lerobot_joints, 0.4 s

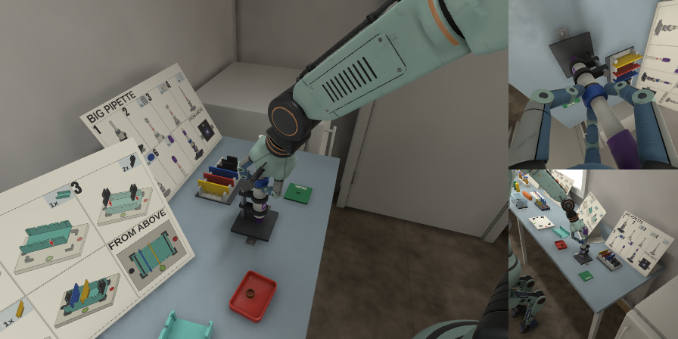R joints 31 0 124 -6 21 24, 370 -264 153, 31 -33 -89, 60 -66 45, 34, tips 0 -23 145, 23 14 146, -23 11 146. Torso joints 160. Camera 246 235 574, 22 -77 -61, -96 -28 1
{"j1.pos": 31.3, "j2.pos": 0.1, "j3.pos": 124.0, "j4.pos": -6.5, "j5.pos": 20.7, "j6.pos": 23.6, "grip.pos": 24, "thumb_x.pos": 0.0, "thumb_y.pos": -22.9, "thumb_z.pos": 144.9, "index_x.pos": 22.9, "index_y.pos": 13.8, "index_z.pos": 146.1, "middle_x.pos": -22.6, "middle_y.pos": 10.8, "middle_z.pos": 145.8, "t1.pos": 160.1}

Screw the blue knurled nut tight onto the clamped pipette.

{"j1.pos": 23.1, "j2.pos": 4.8, "j3.pos": 116.2, "j4.pos": -30.5, "j5.pos": 37.4, "j6.pos": 79.0, "grip.pos": 13, "thumb_x.pos": 0.0, "thumb_y.pos": -11.2, "thumb_z.pos": 140.1, "index_x.pos": 3.4, "index_y.pos": 4.6, "index_z.pos": 136.3, "middle_x.pos": -3.4, "middle_y.pos": 1.8, "middle_z.pos": 136.8, "t1.pos": 160.1}
